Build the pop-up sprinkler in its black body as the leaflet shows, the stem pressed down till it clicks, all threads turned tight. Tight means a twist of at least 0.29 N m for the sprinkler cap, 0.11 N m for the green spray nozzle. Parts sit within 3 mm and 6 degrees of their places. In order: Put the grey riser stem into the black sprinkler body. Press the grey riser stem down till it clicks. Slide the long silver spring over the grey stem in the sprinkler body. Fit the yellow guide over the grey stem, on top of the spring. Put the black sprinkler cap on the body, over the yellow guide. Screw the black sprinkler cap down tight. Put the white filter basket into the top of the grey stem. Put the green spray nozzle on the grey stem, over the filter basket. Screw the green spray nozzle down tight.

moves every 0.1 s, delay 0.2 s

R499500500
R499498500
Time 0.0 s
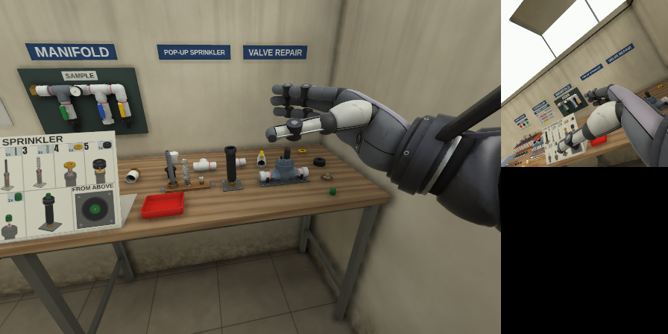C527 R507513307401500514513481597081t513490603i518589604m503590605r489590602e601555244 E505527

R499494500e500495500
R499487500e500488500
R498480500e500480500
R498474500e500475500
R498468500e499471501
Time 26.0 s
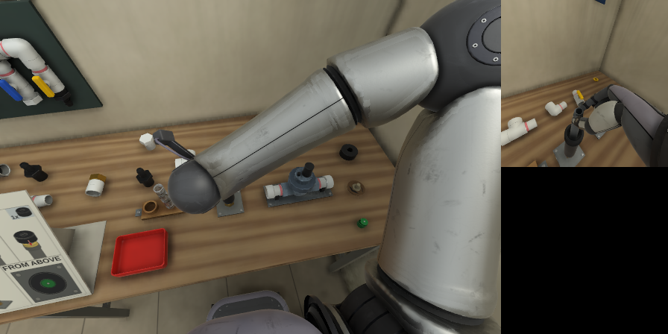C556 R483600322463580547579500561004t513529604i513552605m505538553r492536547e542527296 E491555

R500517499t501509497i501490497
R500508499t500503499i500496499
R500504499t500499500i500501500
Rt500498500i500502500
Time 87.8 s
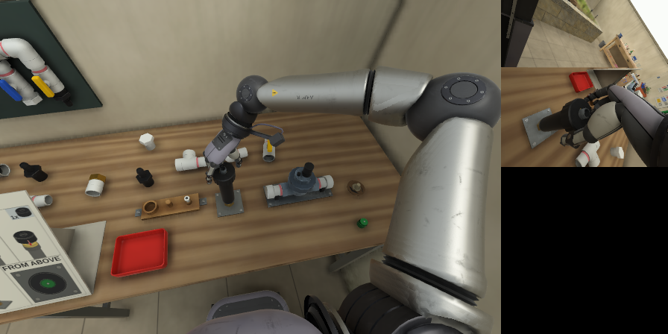C556 R483612323500600501420501439048t512498604i512580606m506537560r491534554e562548304 E491555

R498500500500430500500
R498499499500427499500
R498499498499426499500
R499499498499425499500
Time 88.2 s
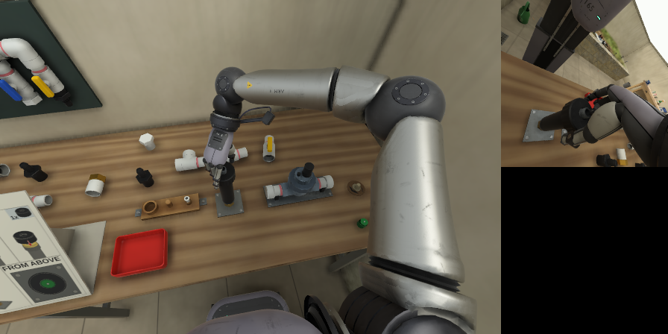C556 R484612323500600501478501403047t513499604i513580605m506537562r491534555e548553309 E491555

R499499499499425499500
R499499499500425499500e460485493
R499498499500425499500e462468485
R499498499500425499500e467456478
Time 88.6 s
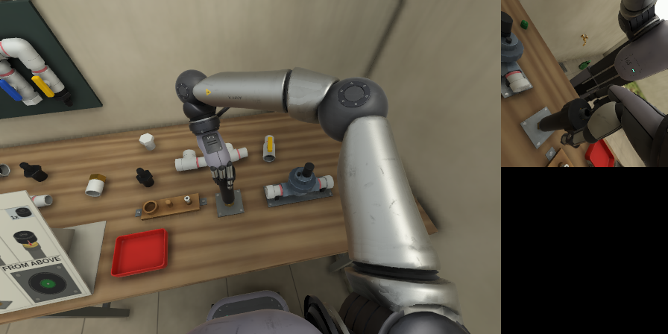C556 R484612323499600501556501417047t513499604i513580605m506537562r491534555e533553310 E491555

R500498499500425499500
R501499499500425498500
R501499499500425498500
R500499499500425499500
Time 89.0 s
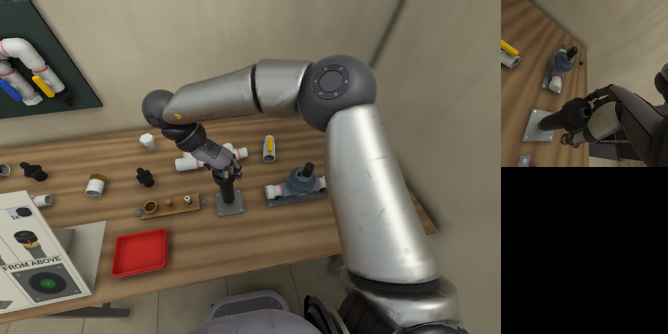C556 R484612323499600501599501484047t513499604i513580605m506537562r491534555e525541304 E491555

R499499499499425499500
R499499498500425499500
R499499498500425499500
R499499498500425499500
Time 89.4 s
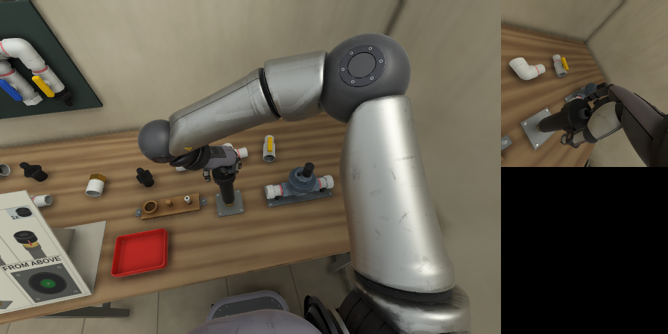C556 R484612323500600500579500561047t513499604i513580605m506537562r491534555e532535302 E491555

R499499498500425499500
R499499498500425500500
R500499498500425500500
R500499498501426500500
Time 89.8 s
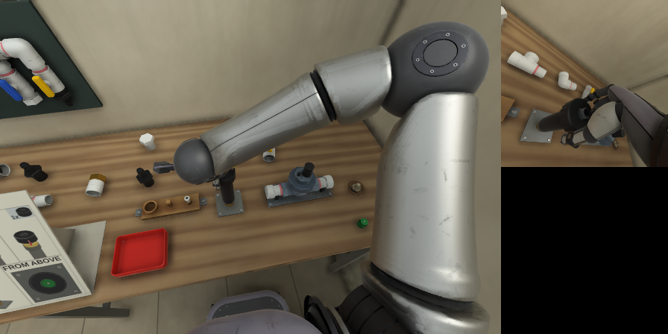C556 R483612323500600499509501600047t513499604i513580605m506537562r491534555e549533300 E491555

R500499498501428500500t500503500i500498500
R499499499502442501500t500505500i500495500
R499498500502462501500t500505500
R498498500501480501500t500505500i500496500
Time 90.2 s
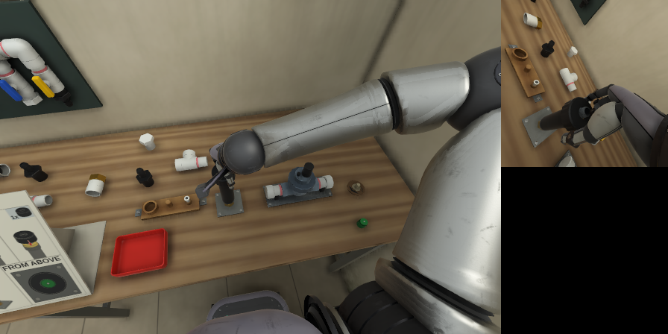C556 R483612322501600499437501578044t513501604i513578605m506537562r491534555e566537296 E491555

R498499500501491500500t500505500i500496500
Rt500504500i500496500
R499499499500499500500t500504500i500495500
Ri500497500
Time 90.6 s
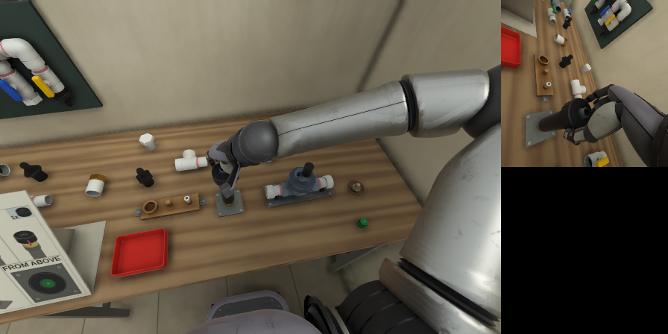C556 R483612323500600501424499565037t513506604i513573605m506537562r491534555e569538295 E491555

Rt501514499i501486499m500500499r500500499
Rt502524497i502475497m500500497r500500497
Rt502528495i503471495
R499500499500501500500t502530494i503469494m500500497
R499500499500509500500m500500497r500500498
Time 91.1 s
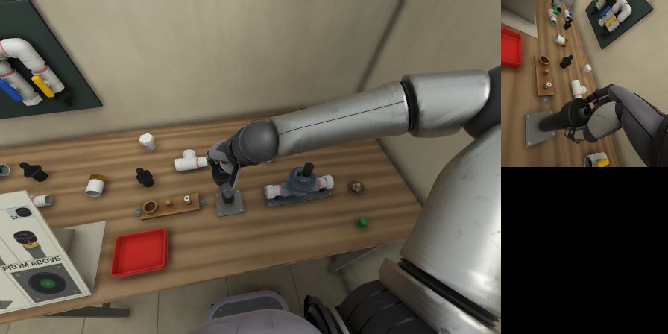C556 R483612322500600500424500565033t512508604i513571605m506537560r491534553e569538295 E491555

R499500499500521500500r500500498
R499500499500539500500m500500497r500500498
R499500499500554500500e462489510
R499500500500564500500t504529494m500500498r500501498
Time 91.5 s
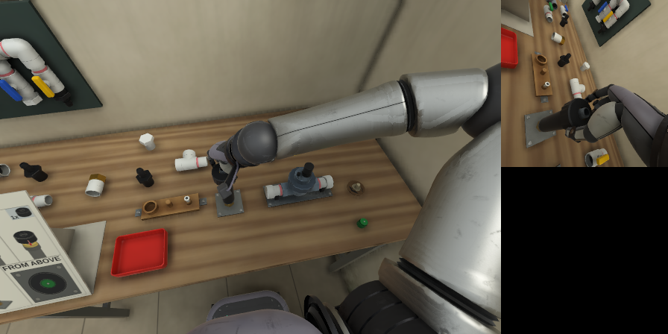C556 R483612323500600500433500574033t511509605i514571606m506537557r491534551e566537296 E491555

R499500500501569500500m500500498
R500500500501572500500
R499500500501572500500m500501498r500501498
R500500500501572500500
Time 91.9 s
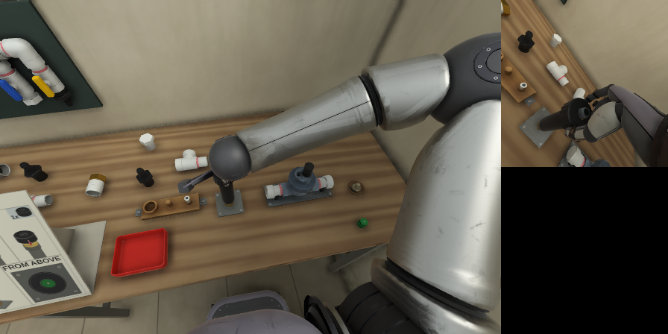C556 R483612323500600499494501600033t512509605i514571606m506537554r491535549e550533299 E491555

R500500500501572500500
R500500499501572500500
R500500499500572500500
R500500499500572500500
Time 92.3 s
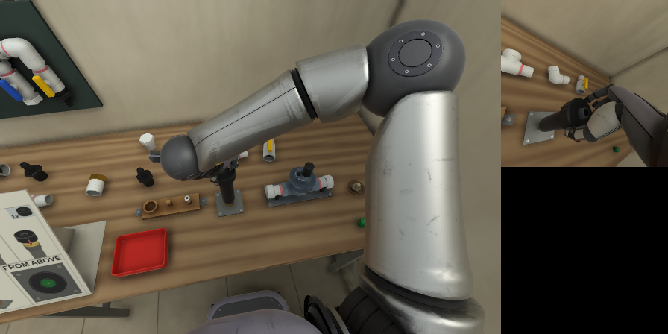C556 R484612323500600500567500574034t512508605i514571606m506538553r491536547e533534301 E491555

R500500499500572500500
R500500499500572500500t504530493i501471493
R501501499500572500500
R501500499500571500500
